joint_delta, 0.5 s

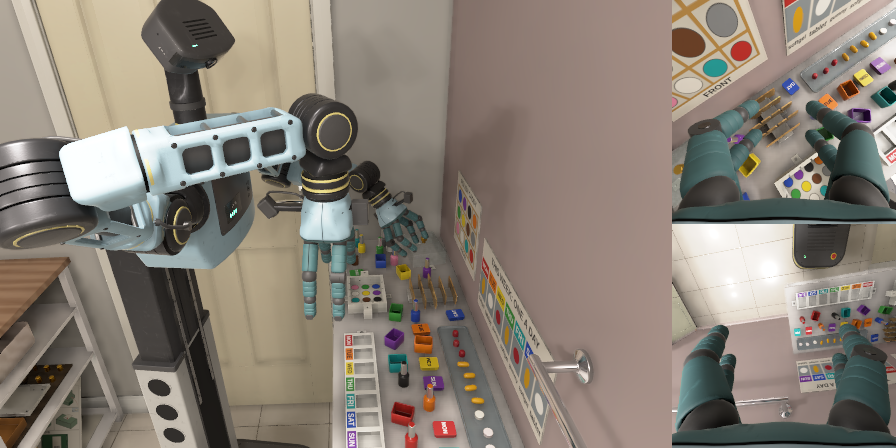R joints -2 122 23 118 -53 91 126, 364 -304 456, 0 0 -100, 0 100 0, 112, tips 19 -66 131, 19 66 131, -19 66 131, -19 -66 131. L joints -6 51 -8 125 42 -61 94, 483 257 193, 60 -23 -77, -45 -89 -9, 48, tips 19 30 132, 19 -34 132, -19 -34 132, -19 33 132. Torso joints 865. Base. Camera 467 -841 831, -15 87 -46, 99 14 -5

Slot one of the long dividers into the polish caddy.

L622510398396583446337467t500484500i500516500m500516500r500484500 B500500500
